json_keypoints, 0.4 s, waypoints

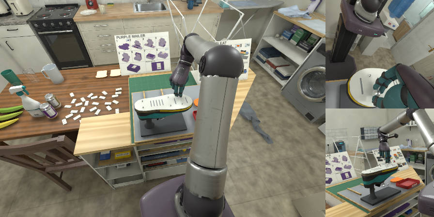R 506 -126 243, 0 0 -100, -68 73 0, 10, tips 15 33 125, 24 58 126, 6 58 125, -10 43 56, -22 42 51. Base. Camera 17 129 754, 62 -20 -76, -31 -95 0
{"arm": {"points": [506.3, -126.1, 363.0, 516.6, -136.9, 243.0, 496.1, -114.7, 243.0], "thumb": [14.7, 32.9, 124.7], "index": [24.2, 58.1, 125.7], "middle": [6.1, 58.1, 125.4], "ring": [-9.7, 43.0, 55.9], "little": [-21.7, 42.3, 50.6]}, "base": [0.0, 0.0, 0.000]}

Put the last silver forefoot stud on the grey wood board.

{"arm": {"points": [529.8, -178.7, 376.3, 530.4, -188.1, 256.2, 529.2, -168.1, 256.3], "thumb": [16.1, 41.9, 122.5], "index": [22.9, 52.6, 123.6], "middle": [6.1, 54.3, 123.7], "ring": [-9.9, 43.2, 55.9], "little": [-20.9, 41.4, 51.3]}, "base": [-0.2, -0.5, 0.000]}
